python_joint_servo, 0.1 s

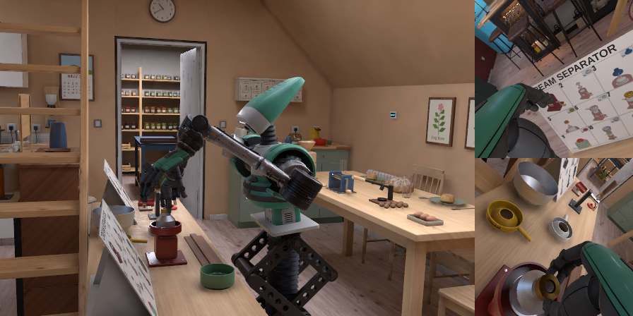R joints 124 0 -112 87 108 -107 162, 436 5 198, 0 1 -100, 8 -100 -1, 26, tips 11 27 124, 24 71 125, 6 67 124, -10 43 55, -22 42 51. L joints 81 79 -44 109 74 -90 36, 489 393 329, 0 0 -100, -98 -20 0, 96, tips 15 12 123, 21 -106 124, 4 -106 125, -13 -107 122, -28 -104 102. Torso joints 243. Base. Camera 627 1655 598, -26 -96 -12, -96 26 2
right.servo_j([2.156, 0.009, -1.955, 1.510, 1.885, -1.866, 2.824])
right.gripper.move(0.026)
right.move_thumb(0.011, 0.027, 0.124)
right.move_index(0.024, 0.071, 0.125)
right.move_middle(0.006, 0.067, 0.124)
right.move_ring(-0.010, 0.043, 0.055)
right.move_little(-0.022, 0.042, 0.051)
left.servo_j([1.421, 1.380, -0.774, 1.900, 1.284, -1.576, 0.626])
left.gripper.move(0.096)
left.move_thumb(0.015, 0.012, 0.123)
left.move_index(0.021, -0.106, 0.124)
left.move_middle(0.004, -0.106, 0.125)
left.move_ring(-0.013, -0.107, 0.122)
left.move_little(-0.028, -0.104, 0.102)
torso.move(0.243)
base.move(0.000, 0.000, 0.000)

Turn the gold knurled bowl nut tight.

right.servo_j([2.149, 0.033, -1.931, 1.555, 1.800, -1.850, 2.731])
right.gripper.move(0.011)
right.move_thumb(0.024, 0.051, 0.116)
right.move_index(0.022, 0.055, 0.121)
right.move_middle(0.005, 0.058, 0.121)
right.move_ring(-0.010, 0.044, 0.055)
right.move_little(-0.021, 0.041, 0.051)
left.servo_j([1.420, 1.374, -0.776, 1.889, 1.281, -1.574, 0.620])
